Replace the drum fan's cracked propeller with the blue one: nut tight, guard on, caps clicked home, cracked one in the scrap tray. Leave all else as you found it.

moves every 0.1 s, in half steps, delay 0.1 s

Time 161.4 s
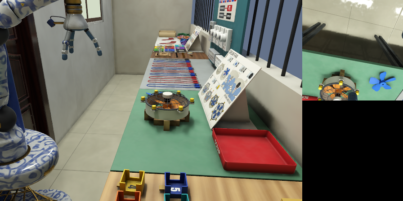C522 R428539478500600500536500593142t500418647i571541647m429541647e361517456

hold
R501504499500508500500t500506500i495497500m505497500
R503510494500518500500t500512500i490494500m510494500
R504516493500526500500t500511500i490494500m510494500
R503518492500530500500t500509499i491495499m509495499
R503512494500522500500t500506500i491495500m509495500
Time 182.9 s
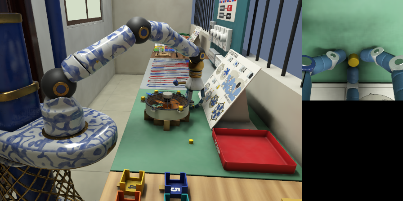C522 R553607507500600500555500584027t500478646i520511646m483510646e488515466

R500488500t500497500m498501500
R500464500t500499500i500499500m501500500
R496434499t500507498i492495497m508495497
R490412498t500512496i486491494m514492493
R477404494t500503501i498499501m500500501
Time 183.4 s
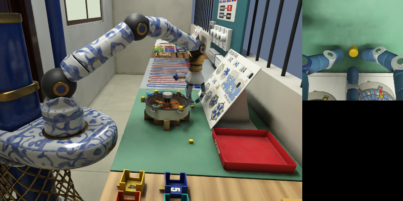C522 R552595507501600500555500584017t500481645i515509644m489507644e485510465

R459404490t500500502i500500503
R439414484500500503500t500497501i502502502m497502502
R422424481t500506497i492496496m507496496
R413438479t500501500i500500501m499501500
R404448476i502501502m496502502
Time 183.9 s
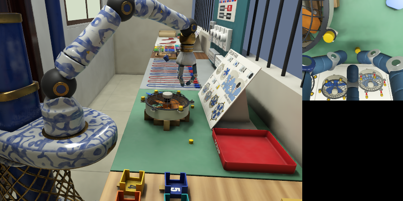C522 R536574503500600501555499584011t500485644i511507644m490506643e470491457

R400462475m494503503
R396474474t500499501
R401490476
R417508481
R445526487
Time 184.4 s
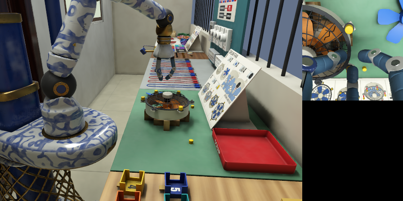C522 R511569497501600501555499584020t500482646i515509647m485509646e451479448

R473540493
R492536497
hold
R500504500
hold
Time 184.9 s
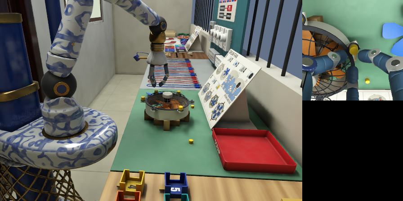C522 R507575496500600500555500584020t500482646i515509647m485509646e450479448

R500500500
R500510500
R500530500
R501542501499502499500
R499538501
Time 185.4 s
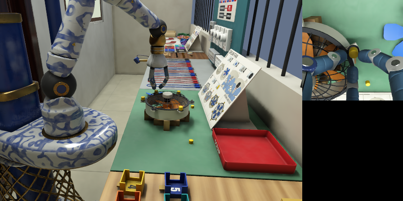C522 R508581496500600500555500583020t500482646i515509647m485509646e452480450

R499524501500500500500e503504511
hold
hold
hold
Rt500505500i495497500m504498500
hold
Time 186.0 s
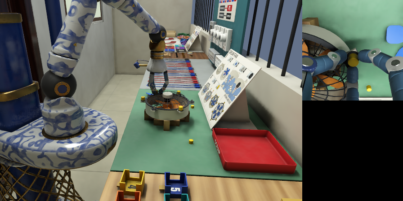C522 R507584496500600500555500583019t500483646i515509647m485509646e453480451

Rt500505500m504498500
Rt500501500i499500499m504498500
Rt500503499i494496497m504498498
Rt500508496i488493493m510494494
Rt500510495i486491492m511494493
hold
hold
Rt500508496
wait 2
R500488500
R500474500
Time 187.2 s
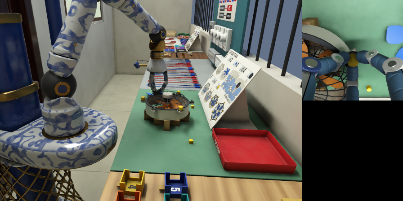C522 R507583496500600500555500583011t500487646i512507647m489506646e453480451

R506460506t500509495i486492492m511495494
R515458513t500509496i487493493m510495495
R535470530
R553490546t500508496i487492493
R566510559t500509496m511494494
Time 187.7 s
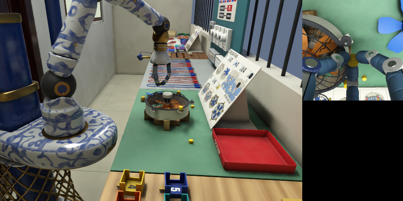C522 R514575502500600500555501583011t500487646i512507647m489506646e456482454

R569524561t500510495i485491492m513493493
R567540560t500512494i483490490m514492491
R562558554i483490489m515492491
R548576543
R532588530
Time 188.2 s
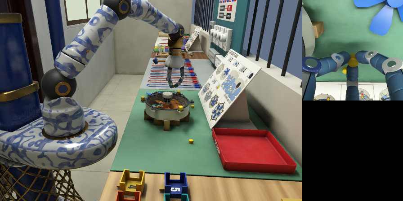C522 R530588516499600499555502583010t500487646i512507647m489506646e473498466

R518588516
R508582506
R503566500
R499544499
R499522499t500510494i486491491m512494493
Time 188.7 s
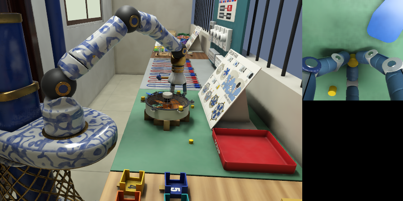C522 R533607519499600499555501583010t500487646i512507647m489506646e479507471

Rt500509496i488493494m510496495
Rt500509495i487492493m511495494
Rt500509496i488493494m510496495
Rt500507497i490494495m508496496
Rt500502499i496498499m503499499
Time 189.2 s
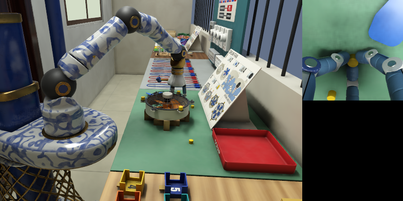C522 R533607518500600500555500583011t500487646i512506647m489506646e479507471

Rt500499500i501500500m499500500
Rt500499500i501501500m499501500
Rt500499500i502501500m499501500
Rt500498500i503502500m499501500
Rt500495500i506504500m496503500
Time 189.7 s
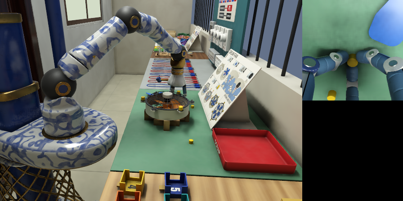C522 R533607518500600500555500583015t500484647i513507647m487507646e479507471

Rt500493500i507504500m496503500
Rt500493500i506504500m496503500
Rt500495500i504503500
R500496500t500497500
R500476500t500500501i500501500
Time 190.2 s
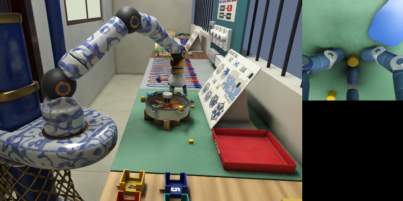C522 R533607518500600500555500583029t500476646i520512646m482510646e479507471

R500452500500504500500t500504499i495497498m505497498
R500436497500518500500t500510497i488493495m511493495
R500432497500536500500t500504500i497498501m501499501
R500432492500544500500t500502501i500499502m498501502
R500434483500546500500t500500501i501500501m500501501
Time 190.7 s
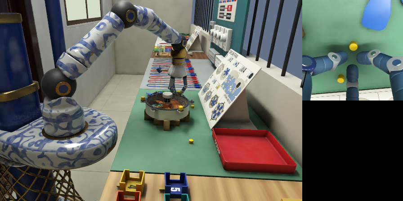C522 R533592518500600500572500569018t500482646i515509646m486508646e474500469

R500440472500546500500t500500501i501500501m498501501
R500444463499546501500
R500450455499546501500m498501501
R502454451499546501500
R503456446500548500500
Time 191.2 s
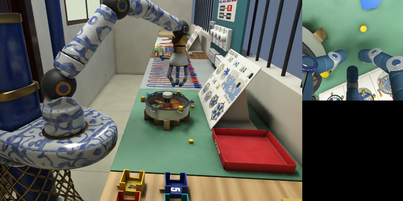C522 R533577508500600500594500534020t500482647i516509647m485508646e468493463

R501462446500546500500
R501472443500542500500
R502486448499538501500
R500510466499530501500
R500528486499518501500
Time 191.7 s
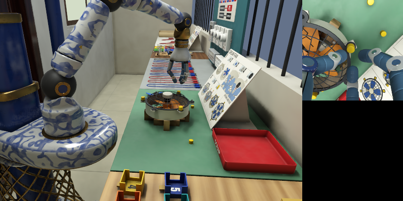C522 R533572495500600500600500497020t500482647i516509647m485509647e464488458

R500524497500508500500
hold
hold
hold
R497520500
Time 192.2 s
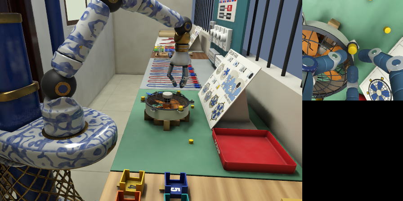C522 R533576494500600500600500494020t500482647i516509647m485509647e464488458

R494540500
R497542500
R500530500
R500516500500498500500
hold
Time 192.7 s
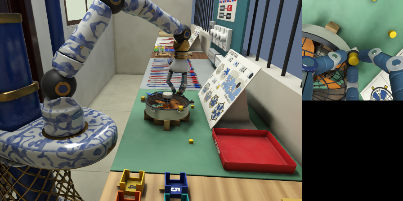C522 R533584494500600500600500494020t500482647i516509647m485509647e466490459

hold
Rt500503500i497499500m502499500
Rt500506500i495498500m504498500
Ri495497500
Rt500506500i499500500m504498500
Rt500503499i496498498m503498499
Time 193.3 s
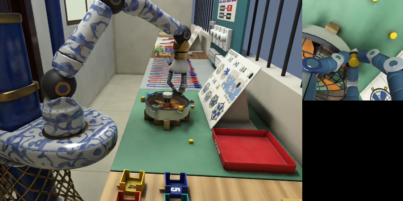C522 R533584494500600500600500495013t500488648i514508648m487507647e466490459

Rt500507496i489494494m509495495
Rt500511493i483490490m515491491
Rt500509495i487492493m512493493
Rm511494494
hold
Ri487493493
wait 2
R500484500
R501468501
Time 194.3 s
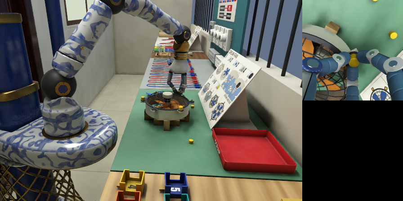C522 R533583494500600500600500495011t500488646i513508647m488506646e466489459

R511464517i486492492m512494493
R522476537i487492493m511495494e512520527
R536506563i487492492m512495493e532542544
R543534575
R543566573t500510494i485491491m513494492
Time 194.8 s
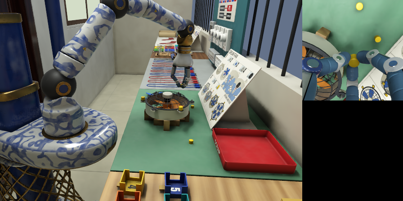C522 R540581506499600500600501495010t500488646i513508647m489506646e472497466

R536586560t500512494i484490491m515493492
R524596541i483489490m515493491
R515596524t500512494
R507578510
R503554503
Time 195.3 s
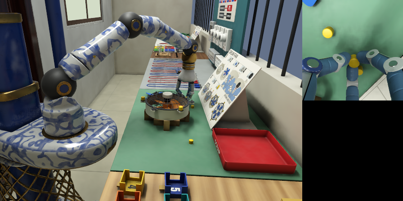C522 R545604516499600499600501495010t500489646i513508647m489506645e481513475

R500528500
Rt500508496i488492493m510497495
Rt500509496m511496495
Rt500508496m510497495
Rt500506497i491494495m508497496
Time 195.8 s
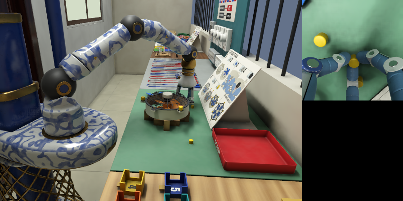C522 R546607516500600500600500495010t500488646i513508646m489506646e482514475

Rt500502499i497498499m503499499
Rt500499500i501500500m499500500
Ri501501500m499501500
Rt500499500i502501500m499501500
Rt500498500i502501500m498501500
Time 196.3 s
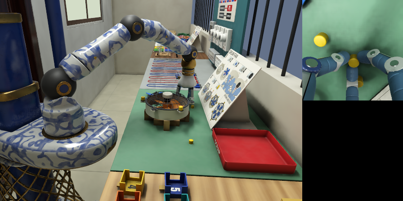C522 R545607516500600500600500495014t500487647i514508647m487507646e482514475

Rt500493500i505503500m495503500
Rt500491500i506503500m495503500
Rt500491500i506503500
Rt500493500i505502500
R499496499
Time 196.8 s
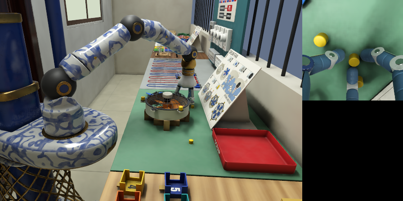C522 R545607516500600500600500495028t500477646i520511646m482510646e482514475

R500474497t500501500i499499500m501500500
R500448497t500508498i491495497m508496497
R497420486t500513496i485492494m514492494
R493404473t500502501i498499501m501500501
R489402455t500498501i502501501m498501501
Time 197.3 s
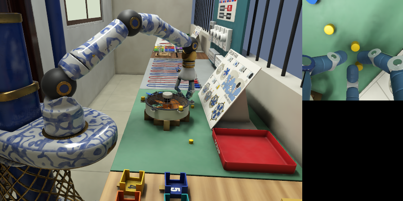C522 R545592513500600500600500495009t500485644i511506643m491505643e478506471

R485410436t500502500i498499500m502499500
R482422419t500499500i501501501m498501501
R480434408t500504499i495497498m504497498
R478448401t500498501i503502502m495503502
R477456397t500499502
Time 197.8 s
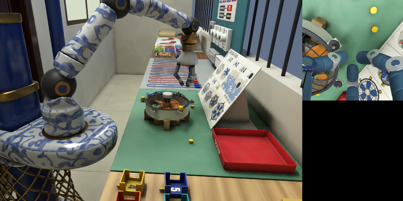C522 R540573492501600500600499495012t500484645i512507644m489506644e468490458

R477466394
R476476389t500499501
R474488388
R476496389
R477508397
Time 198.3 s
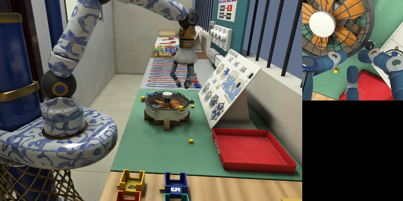C522 R534568464500600501600500495019t500482647i515509646m485509646e458481444

R478522406
R488536439
R495540472
R499528490
hold
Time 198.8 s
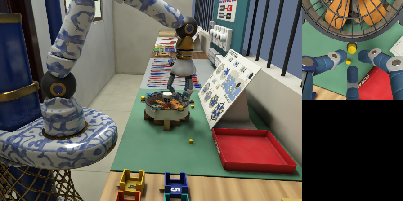C522 R531575449500600500600500495019t500482647i515509646m485509646e456480440

R499500499
hold
R500502500
R499520501
R497538500
R497540500
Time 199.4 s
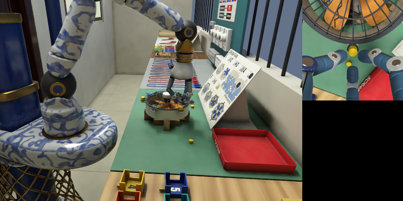C522 R530579449500600500600500495019t500482647i515509646m485509646e458480441

R499532499
R499518499
hold
hold
Rt500503500i498499501m501499501
Rt500505500i496498501m503498501
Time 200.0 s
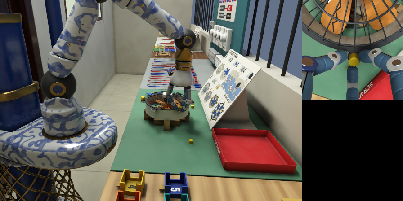C522 R530584449500600500600500495020t500482647i515509646m485509646e459481441

Rt500505500i496497500m504498500
Rt500505500i500500499m505497500
R500500500m505497500
Rt500503498i494497497m503498498
Rt500506496i488493495m508496495
Rt500509495i484491493m512494492
